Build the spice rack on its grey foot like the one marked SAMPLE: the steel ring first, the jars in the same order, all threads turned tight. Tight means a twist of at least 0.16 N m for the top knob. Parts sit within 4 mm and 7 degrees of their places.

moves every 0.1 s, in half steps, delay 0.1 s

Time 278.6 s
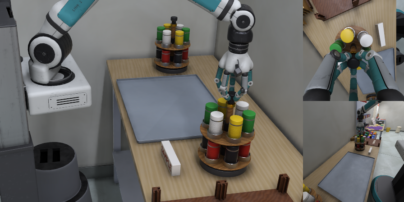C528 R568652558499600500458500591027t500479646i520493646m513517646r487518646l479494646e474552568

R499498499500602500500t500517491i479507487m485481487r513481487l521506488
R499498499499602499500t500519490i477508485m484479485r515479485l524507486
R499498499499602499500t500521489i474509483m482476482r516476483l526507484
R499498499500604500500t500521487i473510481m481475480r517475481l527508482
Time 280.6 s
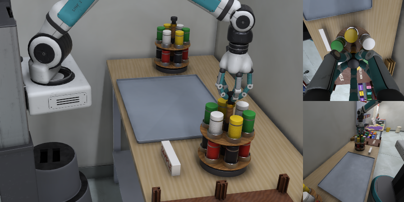C528 R569652558500600501563501422027t500479646i520493646m514516647r488518646l479494646e474552568

R499498499500512500500
R499498499500514500500
R499498499500514500500i473512482r515475482l527506482
R499498499500512500500
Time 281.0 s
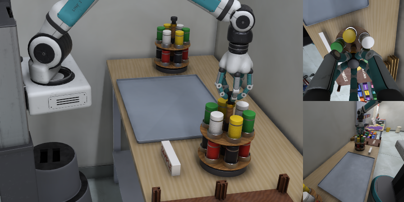C528 R568652558500600501555501417026t500479646i520492646m514516647r488518646l479494646e474552568

R499498499500512500500
R499498499500514500500
R499498499500496500500
Ri473512481m478478481r514475482l528505482
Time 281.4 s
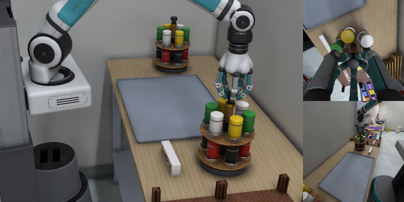C528 R568652558500600501549501413026t500479646i520493646m514516647r488518646l479494646e474552568

hold
hold
hold
R499498499500508500500
R499498499500516500500
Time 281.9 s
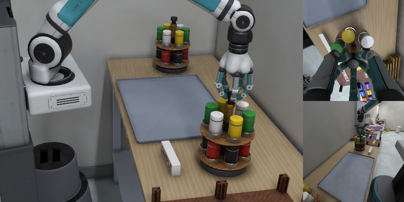C528 R569652558500600501553501415027t500479646i520493646m513517647r488518646l480493646e474552568

R499498499500520500500
R499498499500520500500
R499498499500516500500
R499498499500510500500i474513481l528505482
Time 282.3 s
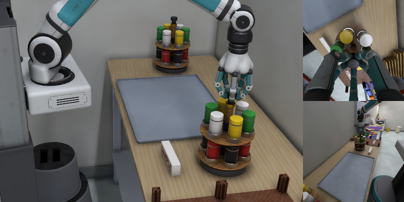C528 R569652558500600501541501409026t500479646i520493646m513517647r488518646l479494646e474552568

R499498499500508500500
R499498499500508500500
R499498499500508500500
R499498499500508500500
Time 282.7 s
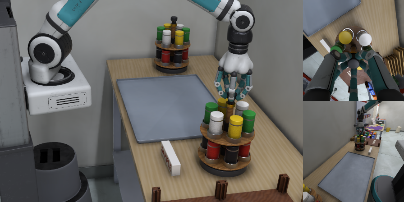C528 R569652558500600501537501407026t500479646i520493646m513517647r488518646l479494646e474552568

R499498499500508500500
R499498499500508500500
R499498499500508500500
R499498499500508500500
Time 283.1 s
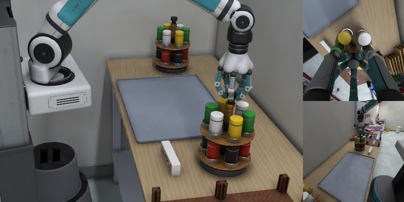C528 R569652558500600501533501405026t500479646i520493646m513517647r488518646l479494646e474552568

R499498499500510500500i474514481m478478481r513474482l528504482
R499498499500510500500
R499498499499514501500
R499498499499518501500m477479481l528502482
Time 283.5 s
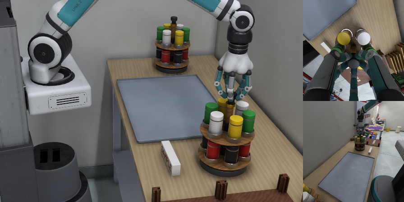C528 R568652558500600501528500404026t500479646i520492646m514516647r489518646l480495646e474552568

R499498499500498500500
Ri474517480m476480481r511473482l528500482
hold
hold
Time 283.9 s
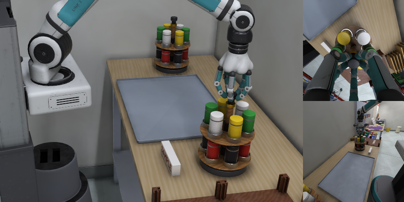C528 R568652558500600500528500404027t500479646i520492646m514516647r489519646l479495646e474552568

hold
Rt500516491i480513486m482484487r511480488l522503487
Rt500506497i493505496m493494496r503492496l508500496
Rt500499500i501500500m500500501r499500500l500499500
Rm500501500l500499500
Rr499500500l500499500
Rt500500499i500501499m500501499r500500499l500500499
Rt500498499i502500499m501502499r498502499l498499499
Rt500493499i507499499m504507499r495505499l493497499
Rt500490500i510498500m504509500r493507500l490496500
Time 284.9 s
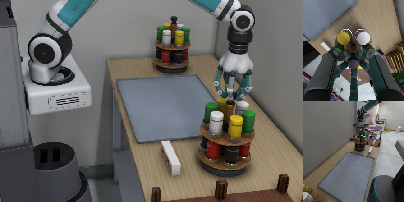C528 R569652558500600500527500404033t500475646i523491646m516519647r487520646l477493646e474552568

Rt500493500i507499501m503507500r495505501l493497501
Rm501503500l497499501
hold
R497496500t500501500
R497484500l501500500
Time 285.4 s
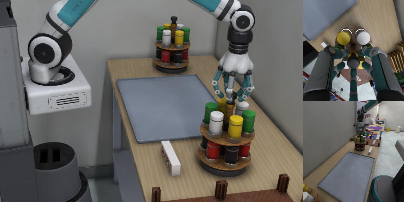C528 R569652558500600500527500404048t500467646i531490647m519526646r481526647l469490646e474552568

R497470500
R497458500
R497454500
R499460499
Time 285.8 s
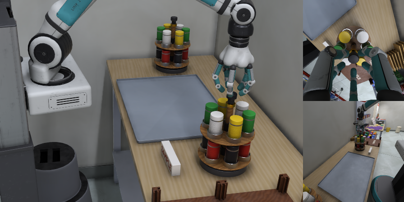C528 R568646558500600500527500404048t500468646i531490647m519526646r481526647l470490646e472551568

R499472499
R499484499
hold
hold
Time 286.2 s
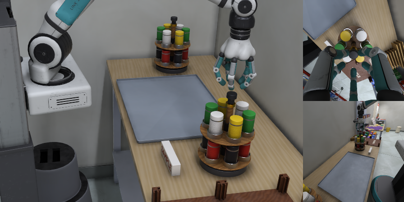C528 R568641558500600500527500404048t500468646i531490647m519526646r481526647l470490646e471550569

hold
R492482506
R482470516
R459486539501504499500
R441516560500508500500
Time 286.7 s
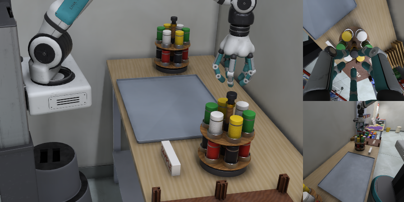C528 R567638560500600500527500404048t500468646i531490647m519526646r481526647l470491646e469549569

R431534570500508500500
R429540573500508500500t500497500i502499500m501502500r498502500l497499500
R427542572500508500500t500494500i505498500m503505500r496505500l494498500
R429542570500508500500t500491500i508497500m505508500r495507500l491497500
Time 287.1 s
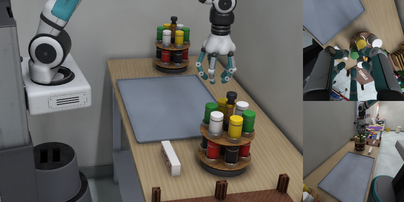C528 R554644574500600500522500402048t500468646i531490647m519526646r481526647l470490646e459543574

R430542572501508501500t500491500i509497500m506508500r495507500l491497500
R430542572501508501500m504505500
R430542572500508500500
R429542570500508500500
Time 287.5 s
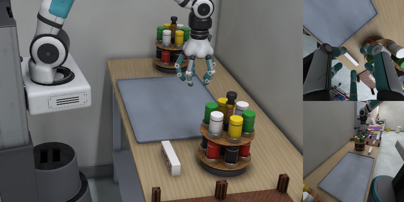C528 R540653589500600500516500401068t500458646i540487647m525534646r476534647l460487646e452540578

R429540570503508500500
R431540570503508500500
R431540570501508501500
R430542572500508500500
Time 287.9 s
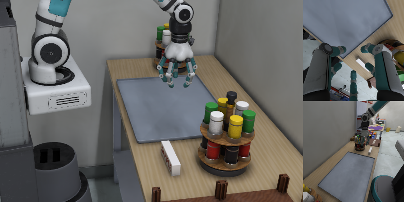C528 R525662605501600500510500400070t500457646i541486647m525535646r475535647l459487646e446538582

R429542570500508500500
R430542569503506500500
R430542569503506500500
R431540570501508501500
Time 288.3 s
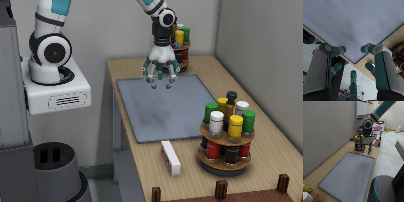C528 R510671621501600500504500400070t500457646i541486647m525535646r475535647l459487646e445538587

R430540572501508501500
R431542570501508501500
R431542567501508501500
R434538567503508500500
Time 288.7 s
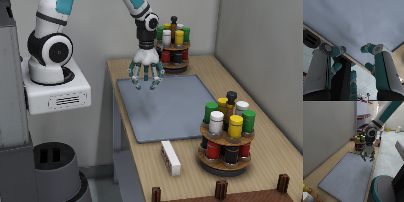C528 R496681636500600499498499400070t500457646i541486647m525535646r475535647l459487646e445540595

R442534558501506499500
R450528546500506500500
R464520534501504501500
R476514524
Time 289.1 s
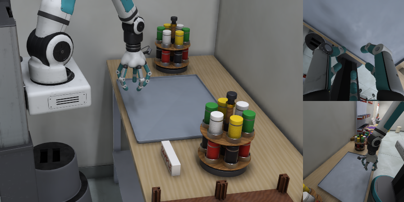C528 R484688650501600499493499400070t500457646i541486647m525535646r475535647l459487646e445543604

R486506512
hold
hold
hold
